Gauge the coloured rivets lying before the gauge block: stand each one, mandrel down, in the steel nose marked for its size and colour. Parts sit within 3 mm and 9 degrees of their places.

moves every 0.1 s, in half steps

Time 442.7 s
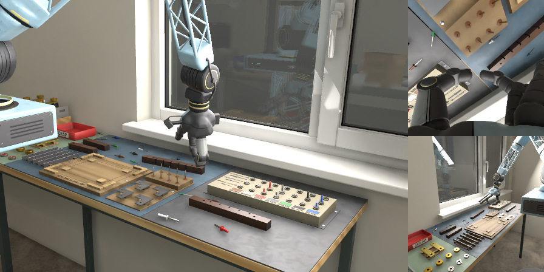C516 R496607562496597523467477592014t500480658i530624657m500518660r470622659e468444488

R441504555485432505500
R442504553485434505500
R440506554485434505500
R439506558485434505500
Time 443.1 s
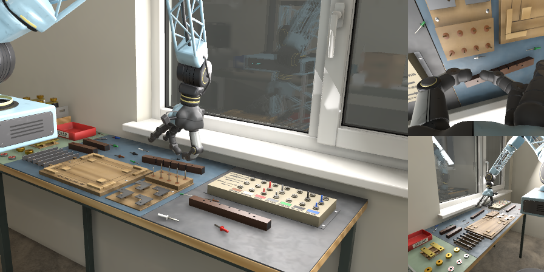C516 R484608573486599508429484569014t500480658i530624657m500518660r470622659e472449497

R436508560485432505500
R434508561485432505500
R429508567485434505500
R429508569485434505500
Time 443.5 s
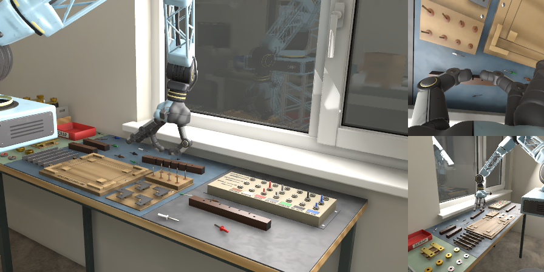C516 R470610585483598490406487530014t500480658i530624657m500518660r470622659e474456513

R421510577487440506500
R412512586491450504500
R406514595496462501500
R401516598500470500500
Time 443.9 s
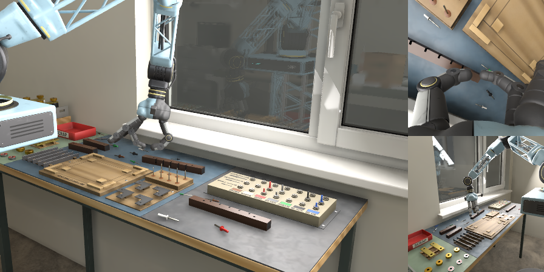C516 R455612600485597479401485500014t500480658i530624657m500518660r470622659e471463534

R409516600504476499500e472532590
R424518594506480499500
R447518578506486499500
R473518560506492499500
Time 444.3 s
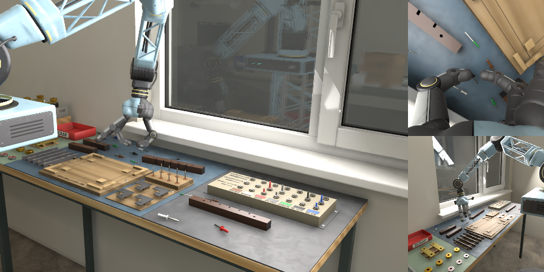C516 R438616620489597480402486485014t500480658i530624657m500518660r470622659e466470551

R491512539
hold
hold
R500498500
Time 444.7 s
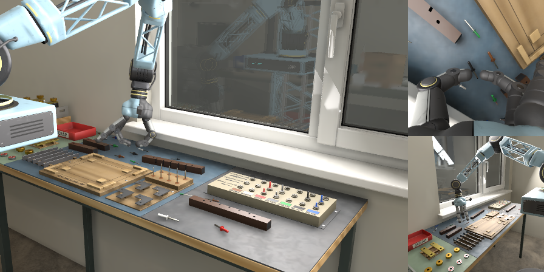C516 R438617624490598481402486484014t500480658i530624657m500518660r470622659e465472554

hold
R502502498
R512510492500502500500
R519520485500504500500
R516528489500504500500
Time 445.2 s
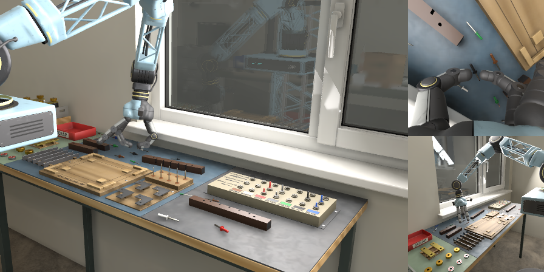C516 R440619623489598481402486485014t500480658i530624657m500518660r470622659e466473553

R507530495
R500526500
R500520500
R500514498
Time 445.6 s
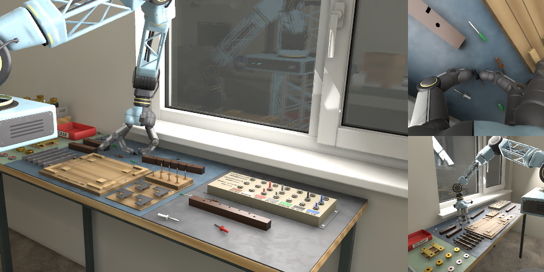C516 R441625622489598481402486486014t500480658i530624657m500518660r470622659e467476554

R500512500
hold
R498506500
hold
Rt500498502
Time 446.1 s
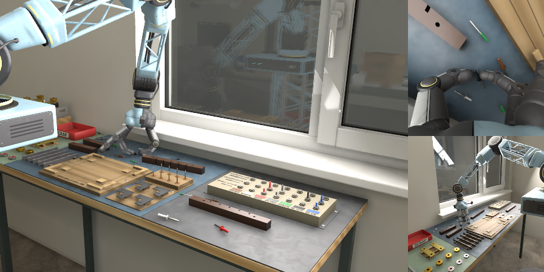C516 R441626622490598482402487486013t500481656i530624657m500518660r470622659e466476555

hold
Rt500501502m500496500r500503497
R498506500t500503502m500495500
Rm500495500
R496504499t500503501m500495500r500503497
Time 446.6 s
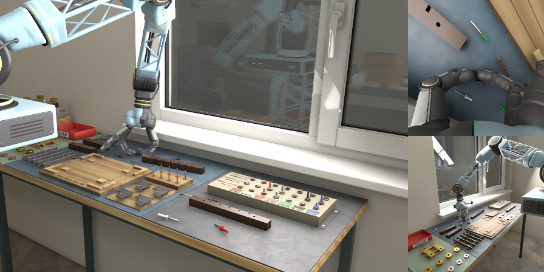C516 R441626622490598482402487486005t500484657i530624657m500513660r470621660e466476555

Rt500503501m500495500
Rm500495500
Rt500498501m500499499
Rt500499500i500499501m500497498r500503497
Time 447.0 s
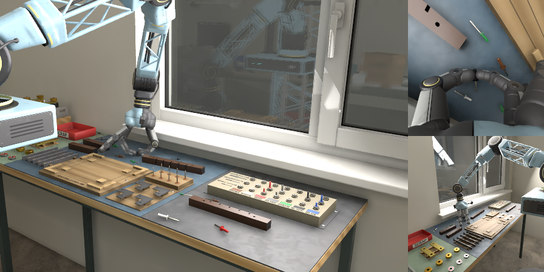C516 R441626622490598482402487486001t500485657i530624657m500510660r470621660e466476555

Rt500501499i500493506m500494496r500499500
Rm500496497r500496503
Ri500492506m500497498r500496503
Rt500502500i500492506m500497499
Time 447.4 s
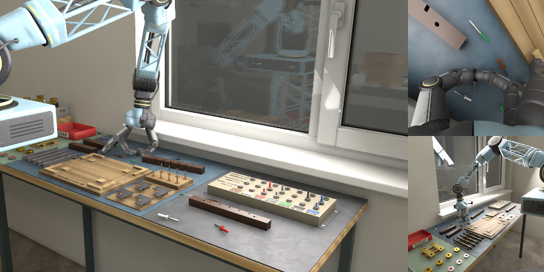C516 R441626622489598481402487486000t500485656i530616664m500508659r470612667e466477555

R498498500i500492506
R498492500t500503500i500492505m500496499r500502499
R498484500i500493505m500495498r500501499
R500474500t500504499i500493504r500499500e502488488
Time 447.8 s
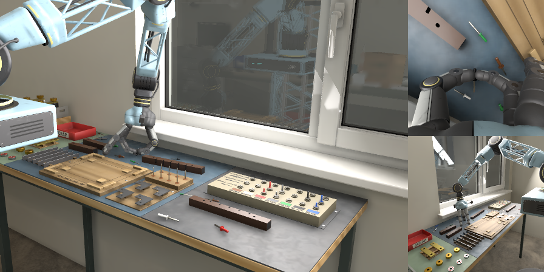C516 R441624622489598481402487486000t500486657i530607670m500508660r470612668e466476554

R500474500t500503499i500494504m500497499r500498501
Rt500502499i500498501m500498499r500496502
hold
Rt500502499i500502498m500497499
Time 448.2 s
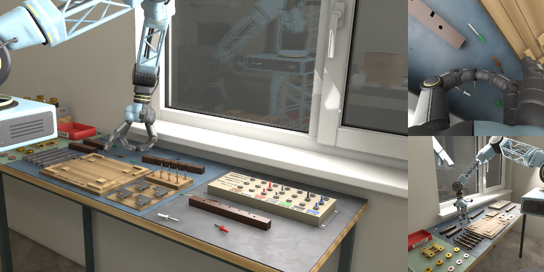C516 R441621622489598481402486486000t500486657i530604672m500508660r470607670e467474553

Ri500503498r500499501
R500498498500502500500
R502490490499512504500
R504482478497522508500
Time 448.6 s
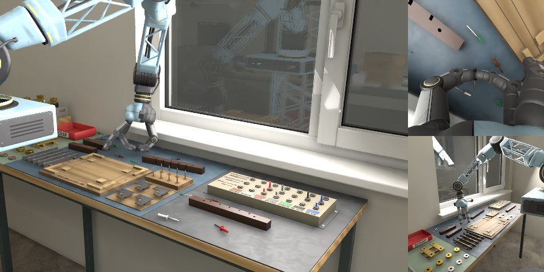C516 R441620621487597482402485491000t500486657i530606671m500508660r470607671e467474552

R517476462496536513500t500503498m500496498r500500499
R528476454495546515500t500503499m500497499r500501499
R547476443495554517500m500496498r500500499
R558476439495560519500t500503498i500499501r500499501
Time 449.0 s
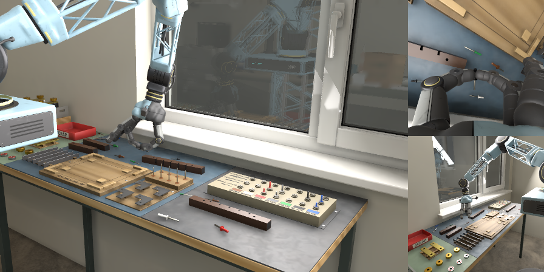C516 R447615611471595485406475523000t500486658i530606671m500508661r470606670e473471539

R566478439494562521500t500504498i500496502m500495497r500496503
R570480437496562520500i500495503m500494497r500493504e549508385
R572484440496562520500t500504497i500495503m500493496
R574484438498564520500t500505497i500494503m500492496r500495502
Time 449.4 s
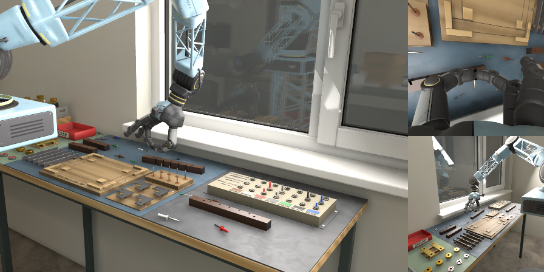C516 R461611599455589499429465562000t500486658i530601674m500508661r470600674e483472517

R576484440498564520500i500496502r500495502
R576484438500562520500i500497501r500496502
R578486439500562520500i500497501
R580488439501562518500
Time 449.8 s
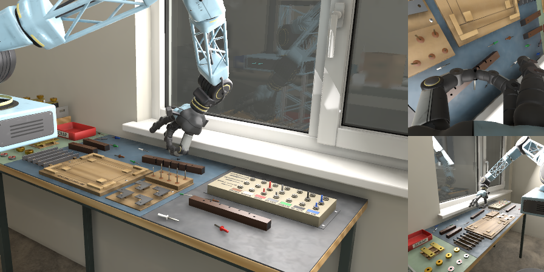C516 R477608588448582522468458585000t500486658i530596676m500508661r470596676e488473493

R582488439501564518500
R580488439503562519500
R584488438505562519500
R584488438505562519500
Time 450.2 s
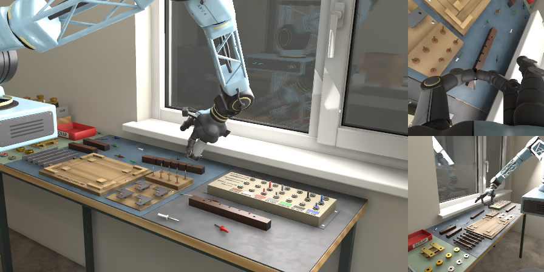C516 R492605577451576542507455589000t500486658i530595676m500508661r470595676e488475471

R586490438505564519500
R588490439507562519500
R592490437507562519500
R594490438507562519500
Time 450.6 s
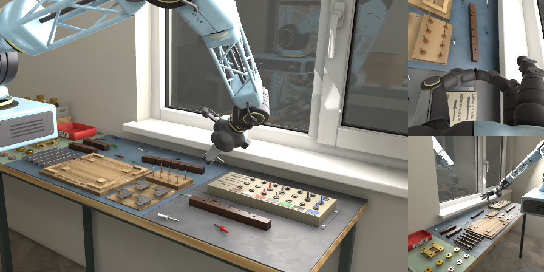C516 R513603563467567566555457571000t500486658i530595676m500508661r470595676e485479450

R594492438509562520500
R597492436509562518500
R601492435511562518500
R605492437511562518500
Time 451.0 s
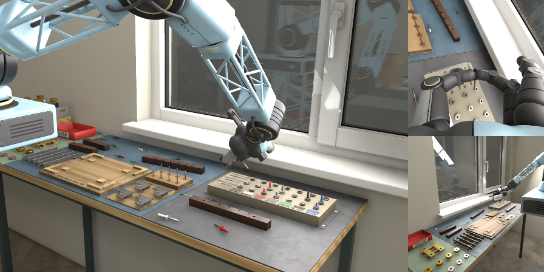C516 R533601551490559580585463538000t500486658i530595676m500508661r470595676e480484434

R609494438511562518500
R610496440513562519500
R612498441515562519500
R614500443515562519500
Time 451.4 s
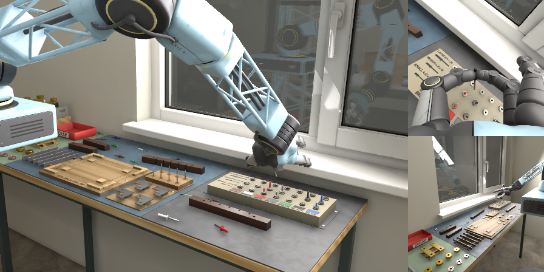C516 R554600540514554583596474501000t500486658i530595676m500508661r470595676e476491422

R615502449515562519500
R613506457517560519500
R601512469517556517500
R582516482516548515500
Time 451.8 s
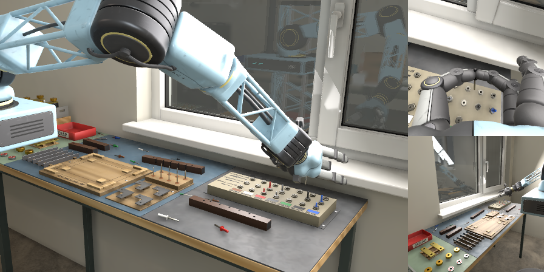C516 R579601530542548577589492456000t500486658i530595676m500508661r470595676e475502416

R557516498512536512500
R535516510510524510500
R516512511505514505500
hold
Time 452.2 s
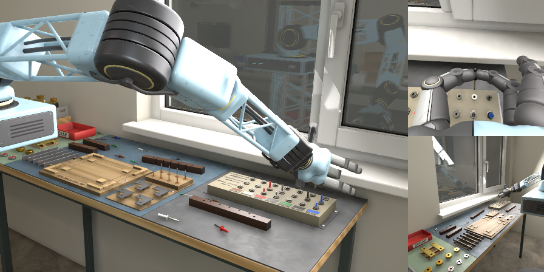C516 R586604530551547573582501443000t500486658i530595676m500508661r470595676e476512415

Rt500504498i500499500m500494497r500499500
Rt500503498i500503499m500496498r500503499
Ri500507497r500507497
Ri500509496r500509496
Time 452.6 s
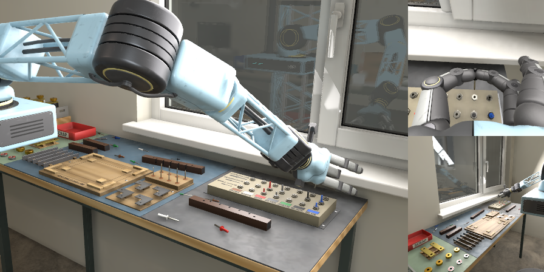C516 R586604530551547572582500443000t500486658i530600674m500508661r470600674e476513414

R500498502i500507496r500507496
hold
R500498502
Ri500502499r500502499
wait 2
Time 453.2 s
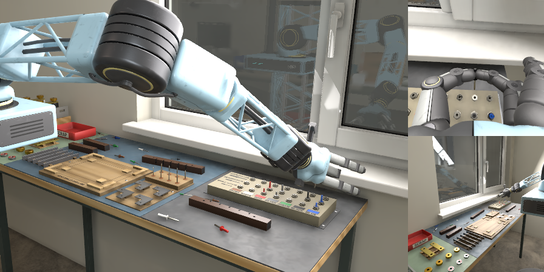C516 R586604530551547572582500443000t500486658i530606670m500508661r470607670e476512414

R490504486504500499500
R483508473507500495500
R485512473
R494512491
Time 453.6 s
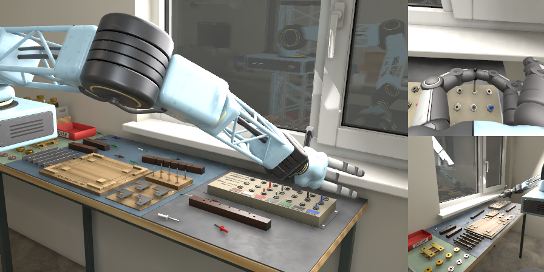C516 R583605526552543574582500442000t500486658i530607670m500508661r470607670e472518408

R501510506t500504498i500498501m500495498r500498501
R501510504t500503498i500499501m500496498r500499500
R502506500
R500506502i500501499r500501499
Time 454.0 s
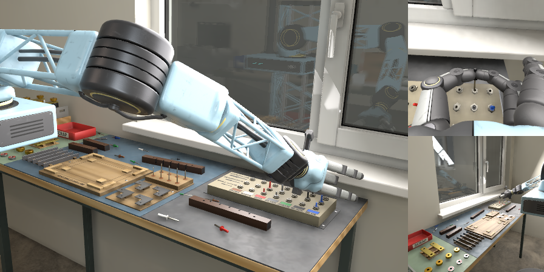C516 R584607527552543574582500443000t500487658i530606671m500508661r470605671e473520409

R500506500r500502499
R497504495
R494500491
R490498486
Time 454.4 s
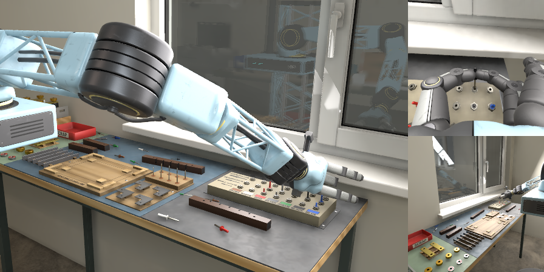C516 R583608526552543574582500443000t500487657i530607670m500508661r470607670e472521408

R490496486
R490496486
R494498491
R497500495m500495497r500499501
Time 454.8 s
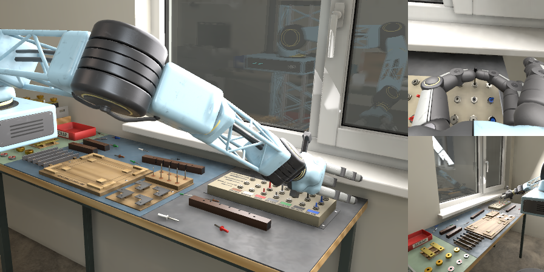C516 R581607523552543574582500443000t500487657i530607670m500509662r470607670e470520406

Ri500498501r500498501
Ri500499501r500499501
hold
R498500498i500501500r500501499
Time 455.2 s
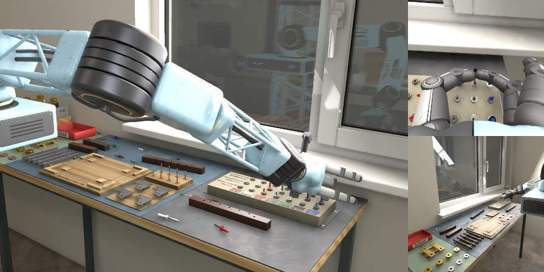C516 R581608523552543574582500443000t500487657i530606671m500509662r470607671e470520406

R494500491
R492504490
R495512493
R498520500
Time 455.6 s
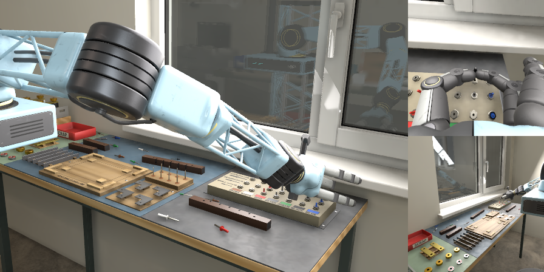C516 R580609522552543574582500443000t500487657i530607670m500509662r470607670e469521405

R500524500
R500518502
hold
R500502502i500499500m500494497r500498501
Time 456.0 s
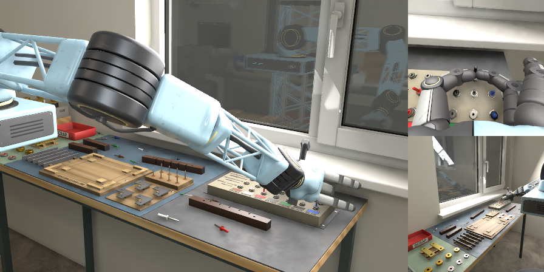C516 R580612522552543574582500443000t500487657i530607670m500509661r470607670e470524405

Rt500504498i500497501r500495503
Rt500503499i500496502
Rm500495498
Rt500501499i500501500m500498499r500501499
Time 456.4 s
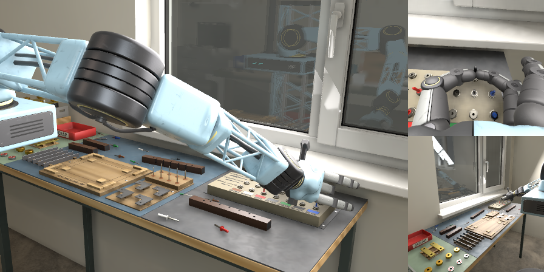C516 R580612522552543574582500443000t500487657i530603672m500509661r470602672e470524405

R500502502t500499500i500503499m500501500r500503498
Ri500502499
Rt500498500m500501500r500502499
R502500500m500502500
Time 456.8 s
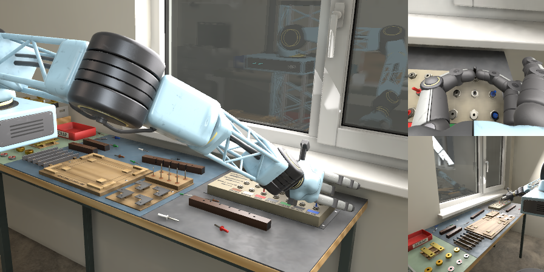C516 R580612522552543574582500443001t500485657i530605671m500510661r470605671e470524405

R500498500t500496500m500504500
R498492498t500493500i500507496m500508500r500506496
R496480497t500495500i500513491m500507499r500512492
R497468495i500514490r500514490
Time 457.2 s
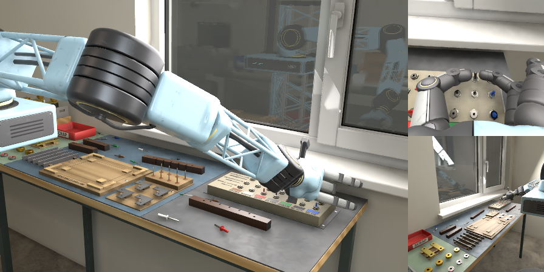C516 R580610522552543574582500443013t500480657i530614665m500517660r470614665e469523404

R497460493t500500501i500511491r500512492
R497472495i500507494r500507494
Ri500504496r500504497
Rr500502498
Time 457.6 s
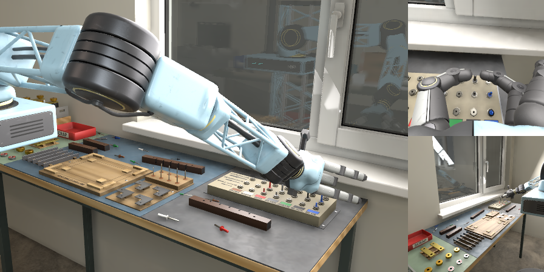C516 R579605521552543574582500443014t500480658i530623658m500518660r470623658e468518404

Ri500502499
hold
Rr500501499
hold
R500500498
hold
